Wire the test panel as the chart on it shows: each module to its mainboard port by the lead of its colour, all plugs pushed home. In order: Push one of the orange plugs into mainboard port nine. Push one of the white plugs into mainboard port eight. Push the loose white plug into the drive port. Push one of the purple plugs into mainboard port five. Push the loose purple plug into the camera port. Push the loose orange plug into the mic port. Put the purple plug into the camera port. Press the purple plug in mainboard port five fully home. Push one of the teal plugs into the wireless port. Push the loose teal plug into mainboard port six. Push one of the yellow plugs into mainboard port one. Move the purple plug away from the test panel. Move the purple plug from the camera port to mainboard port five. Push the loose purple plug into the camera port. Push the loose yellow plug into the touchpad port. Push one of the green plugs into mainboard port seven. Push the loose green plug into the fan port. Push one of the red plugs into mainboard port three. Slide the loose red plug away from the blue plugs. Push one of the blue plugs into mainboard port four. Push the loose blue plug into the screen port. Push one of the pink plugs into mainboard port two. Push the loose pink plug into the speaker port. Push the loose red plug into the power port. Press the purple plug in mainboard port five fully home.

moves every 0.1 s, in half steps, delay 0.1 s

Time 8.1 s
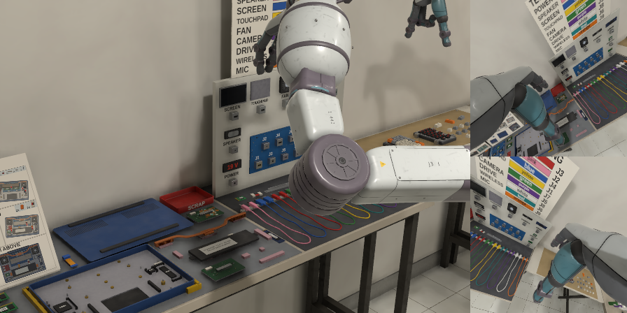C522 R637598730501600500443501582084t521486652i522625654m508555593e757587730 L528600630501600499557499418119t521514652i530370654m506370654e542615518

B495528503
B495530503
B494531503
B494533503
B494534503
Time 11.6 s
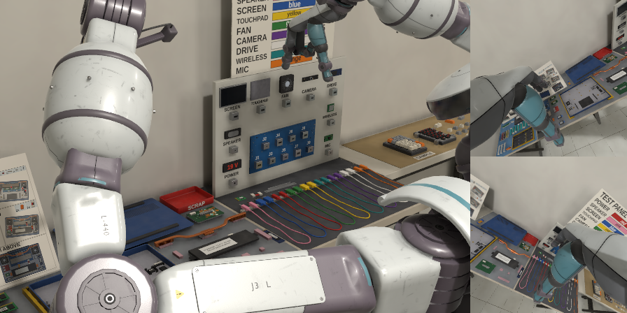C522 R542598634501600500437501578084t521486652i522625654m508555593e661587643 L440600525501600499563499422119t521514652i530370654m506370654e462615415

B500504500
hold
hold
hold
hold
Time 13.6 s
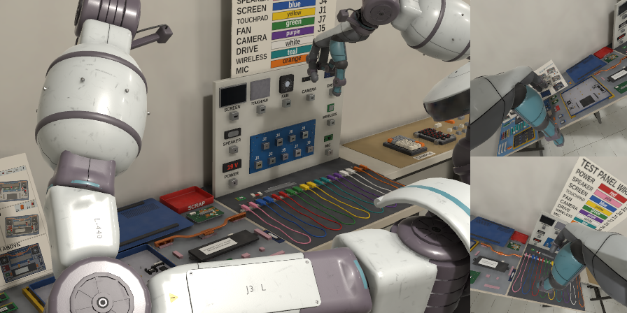C522 R558613654488599496451498587046t522509653i523595643m508555593e683601642 L439600524501600499563499422119t521514652i530370654m506370654e462615414

R551542560497510507500t502511485i502491496
R552542562497510507500t502510482i501490499
R552542562498510508500t502509488i501494500e560528480
R554544566500510507500t500509495i500495500e563522476
R557546566499510505500t500509499i500497500
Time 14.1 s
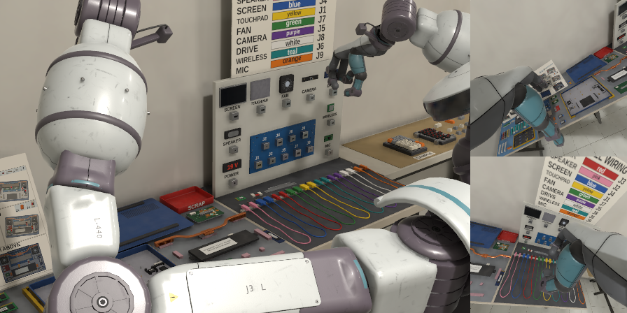C522 R571624671481598495459497591023t524525634i526583635m508555593e700611639 L439600525501600499563499422119t521514652i530370654m506370654e462615414

R557548566497510507500
R556548569498510508500
R558550572498510508500
R560550571498508508500t500501500
R560550571500508507500
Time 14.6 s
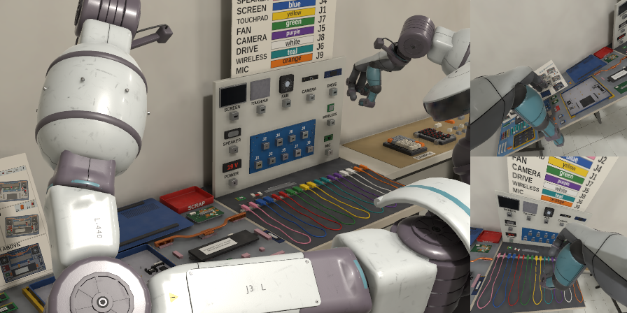C522 R586638690474596494467497594014t524533634i526580635m508555593e713619632 L439600525501600499563499422119t521514652i530370654m506370654e462615414

R557548571500510507500t500502500
R555550572498510508500t500500499i500499499e531508481
R556552573498510508500t501502499i501496499m500500498
R557550571500510507500t500500499i500499500m500499500
R555552572499510505500t500502500i500499500m500499500
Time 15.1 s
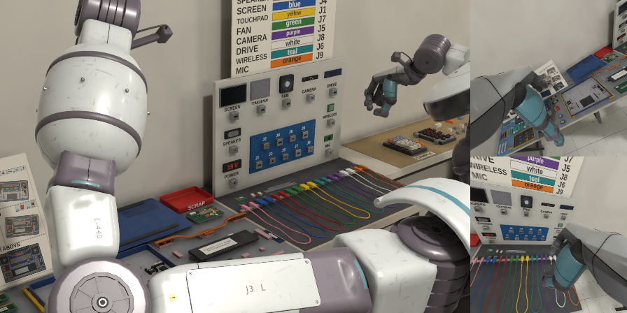C522 R603653712467594495476497597010t524535633i526578635m508554592e723624626 L439600524501600499563499422119t521514652i530370654m506370654e462615414

R552552571500510507500i500502501m500500501
R550554570498510508500i500502500
R549554569498510508500
R544554569500510507500
R539556568500510507500e489506509
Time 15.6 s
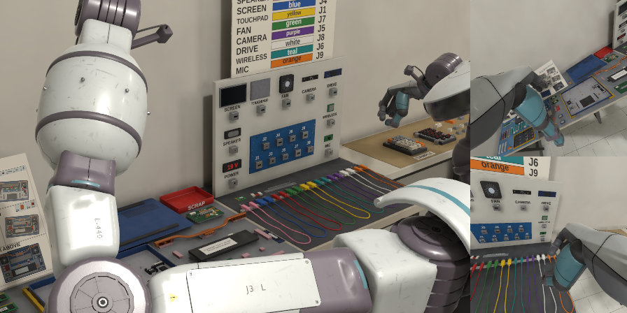C522 R617667731460591496485498599010t524537633i526580635m508554593e724627626 L439600525501600499563499422119t521514652i530370654m506370654e462615414

R535556565499510505500
R529556564499512505500
R525560560500512507500
R518560557498510508500
R513560556498510508500
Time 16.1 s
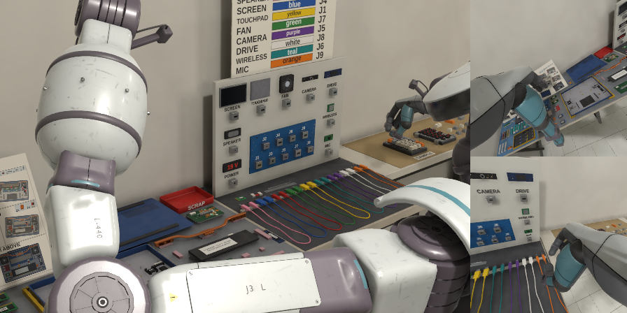C522 R624681747454589497494500600010t524537633i526580635m508554593e720630629 L439600525501600499563499422119t521514652i530370654m506370654e462615414

R506558552500510507500
R501556548499510505500
R496554544499510505500e460516519
R493552539500510507500e462516518
R490548534500510507500
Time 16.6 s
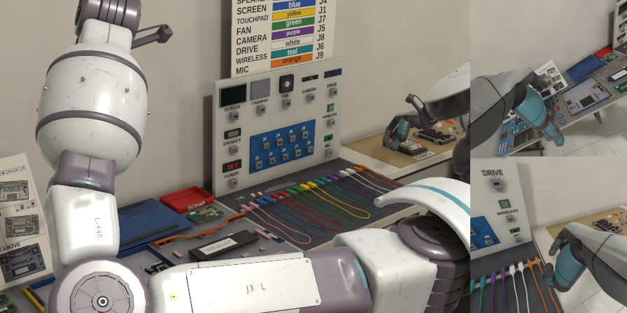C522 R625697761448586499502502600010t524537633i526580635m508554593e709635634 L439600525501600499563499422119t521514652i530370654m506370654e462615414

R488546531499510505500
R486540527499512505500
R486536520499510505500
R490520511500506504500
hold
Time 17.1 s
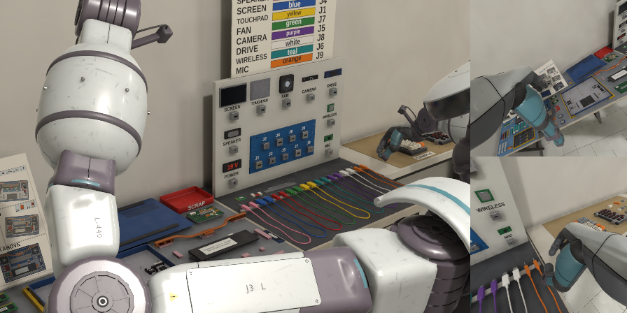C522 R621707768443582502510505599010t524537633i526580635m508554593e700641638 L439600525501600499563499423119t521514652i530370654m506370654e462615414

hold
R500500500500500500500
hold
hold
R479516496500498500500
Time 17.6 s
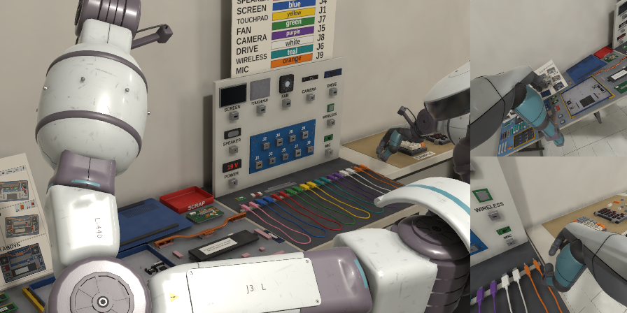C522 R621708768443582503511504599010t524537633i526580635m508554593e699642639 L439600525501600499563499422119t521514652i530370654m506370654e462615414

R460532492500496500500
R451540497499496498500
R458538507499496498500
R468536510
R483528510e468512510
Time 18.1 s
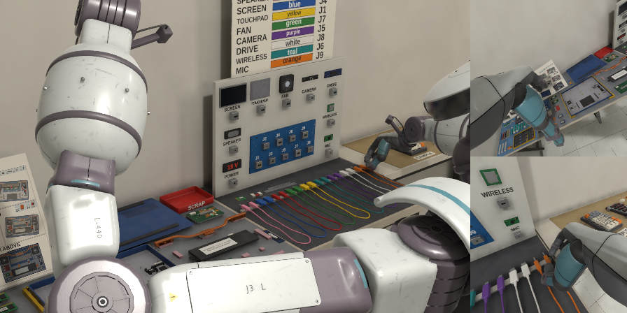C522 R611717768443582500507505600010t524537633i526580635m508554593e692646641 L439600524501600499563499423119t521514652i530370654m506370654e462615414

R494516509
R497508507
R499504503
hold
Ri499501501
Rt500501500i500500501
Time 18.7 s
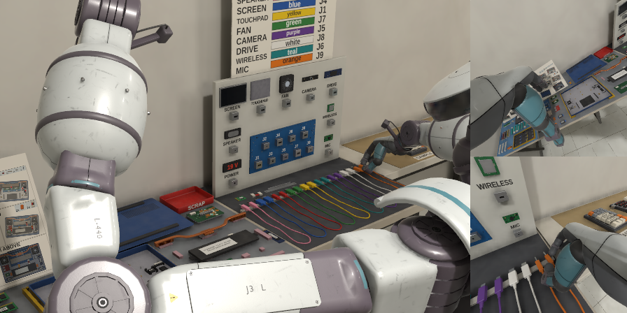C522 R610720769443582500508505600010t524537633i526579634m508554593e686648642 L439600524501600499563499422119t521514652i530370654m506370654e462615414

Rt500504500i500496501
hold
Rt500504500i500496500
Rt500503500i500496500
Ri501496500
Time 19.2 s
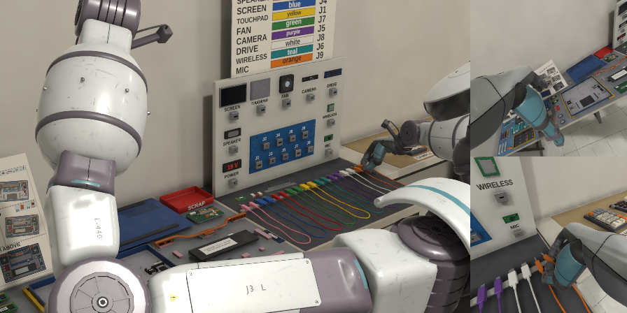C522 R610719770443582500508505600004t524541633i527576635m508554593e686648642 L439600524501600499563499422119t521514652i530370654m506370654e462615414

Rt500503500i501496501
Rt500499500i500500501
Rt501507497i501493497m500500498
Rt502514493i502487493m500499496
Rt502519490i503482490
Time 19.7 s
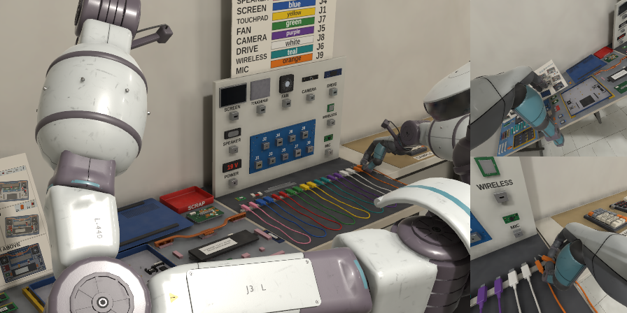C522 R610719769443582500508505600000t524542633i527572635m508554592e686648642 L439600524501600499563499422119t521514652i530370654m506370654e462615414

Rm500500496
Rt503518491m500500496
R498500501t503515494i501486492m500500496
Rt502511496i499489495m500500496
Rt501507497i497492496m500500496
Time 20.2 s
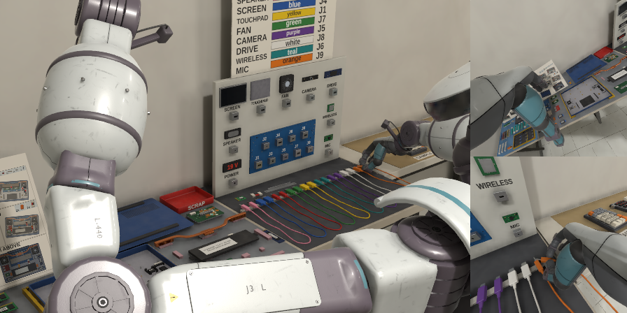C522 R610720769443582500508505600000t524546632i532570635m508554586e686648642 L439600524501600499563499422119t521514652i530370654m506370654e462615414

Rt501508497i496491496m500500496
Rt503510496i501489494m500500496
Rt503512495i502487493m500501497
Rt503514493i503485491
R502504499500508500500t503516492i503483490m500502499
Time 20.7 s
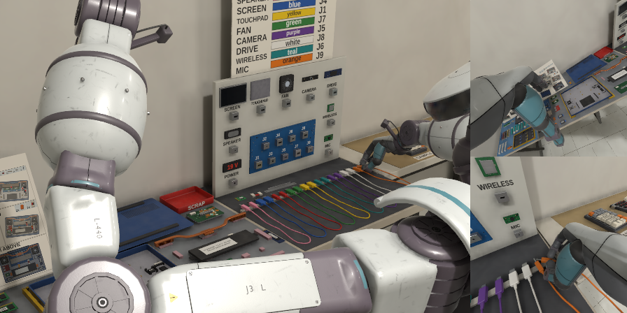C522 R609719770443582500508505600000t523545633i527571636m509554579e686648642 L439600524501600499563499422119t521514652i530370654m506370654e462615414

R502502499500518500500t504518491i504482489
R501502497500526500500t504519490i503481488
R499500498500530500500t504518491i502482489
R498500497499534498500
R498500497499536498500t505519490i504480488
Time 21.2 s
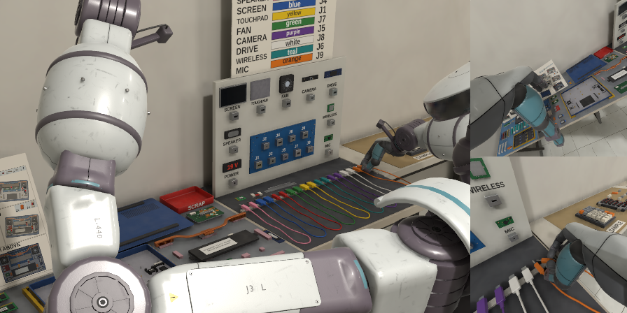C522 R610719770444582511525505597000t522546633i527571636m509556578e689644642 L439600524501600499563499422119t521514652i530370654m506370654e462615414

R499500498500532500500e497490502
R500498500500524500500
R498498501500520500500
R497500499500522500500t505519490i504481488
R498500497499528498500t505516492i504484490
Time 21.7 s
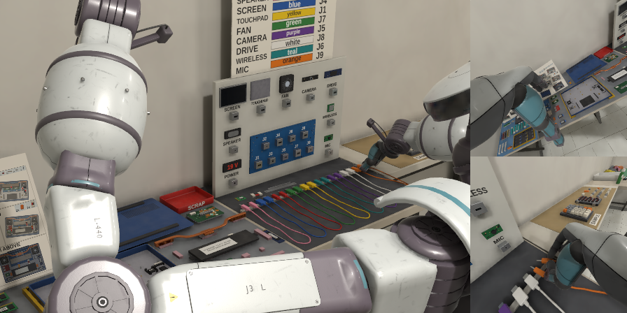C522 R610719770449582525550505586000t521546633i527571637m508556578e689642642 L439600525501600499563499422119t521514652i530370654m506370654e462615415

R498498497499534498500t505514494i503486492
R496496498500534500500t505515492i504484490
R499498498500532500500t505517491i504482489
R499500498499528498500t505519490i504481488e467498511
R500500496499524498500t505520489i504480487
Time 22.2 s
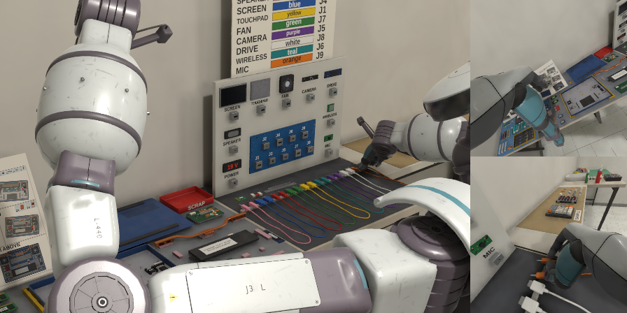C522 R610718770458582539573505568000t521545633i527571637m508556578e683643644 L439600524501600499563499422119t521514652i530370654m506370654e462615415

R511498487499518498500
R521498473499514498500t504518490i503481488
R533496461500514500500t504514493i502485491m500500499
R538500458500514500500t503510495i501488493
R530510465499514498500t503512494i500487492e527494491
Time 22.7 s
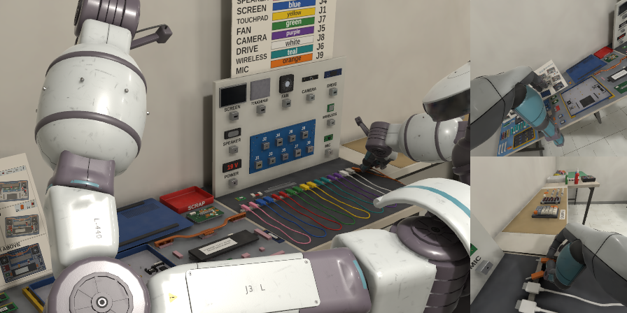C522 R615717765466582546584504554000t523546633i529570637m508556578e685642643 L439600525501600499563499422119t521514652i530370654m506370654e462615415

R520518476499512498500t503515493i500486491
R509518488t504517492i503484490m500500501
R504516495t504518491i503483489
R500508500498500501500t503512494i501488492m500499504
Rt502502498i500498497m500498509
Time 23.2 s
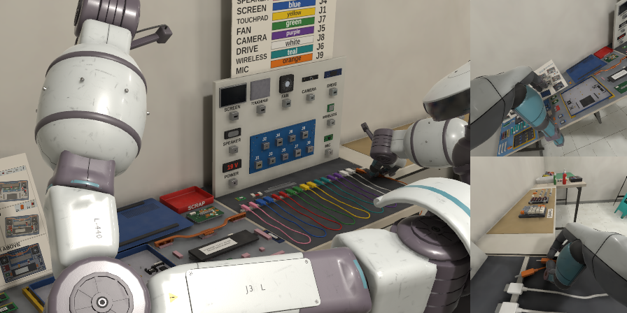C522 R620720759470582549588504548000t522545633i528570637m509556578e689643642 L439600524501600499563499422119t521514652i530370654m506370654e462615414

R500506500t501495500i498506498m500499508
Rt501493500i499507499m500499510
Ri499506500m500498505
Rt500493502m500499504
Ri500500501m500501502
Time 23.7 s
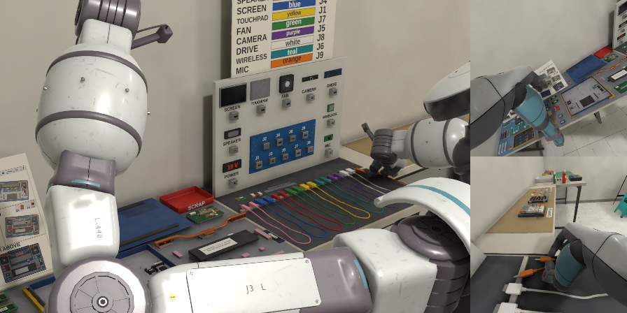C522 R620721759470582548588505547004t525541632i526578635m509553591e690643642 L439600525501600499563499422119t521514652i530370654m506370654e462615414

Ri500499500
R498498501t499496502
R499494498t499497502
R504480488
R511466479t499500501
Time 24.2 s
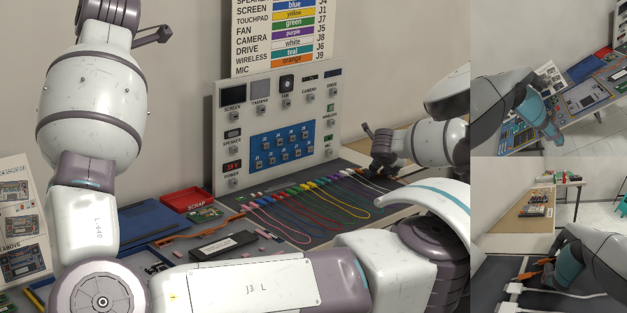C522 R620720758470583548588504547009t524536634i526577635m509554593e691642641 L439600525501600499563499423119t521514652i530370654m506370654e462615414

R510474485t500502499
Rt500503499
R497502499
hold
hold
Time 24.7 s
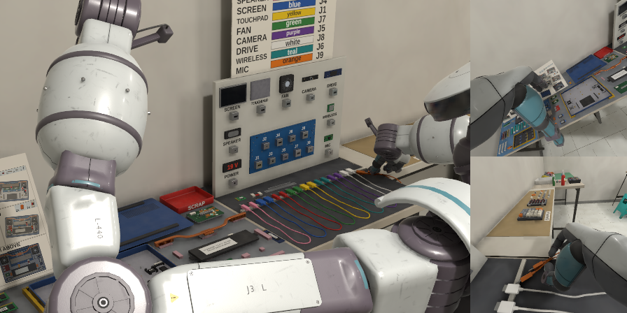C522 R622716756470582548588504547007t524538634i526577635m509554593e694641641 L439600525501600499563499422119t521514652i530370654m506370654e462615414

hold
hold
hold
hold
hold
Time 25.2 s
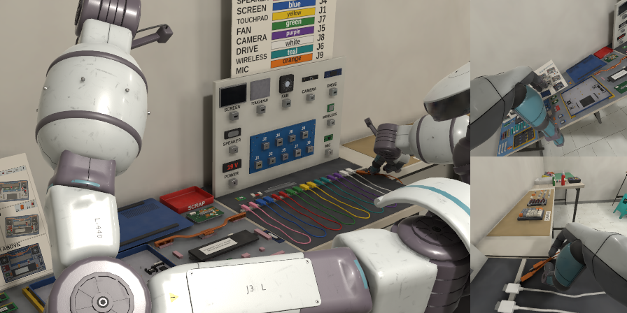C522 R622716756470582548588504547007t524539634i526577635m509554593e694641641 L439600524501600499563499422119t521514652i530370654m506370654e462615414

hold
hold
hold
hold
hold
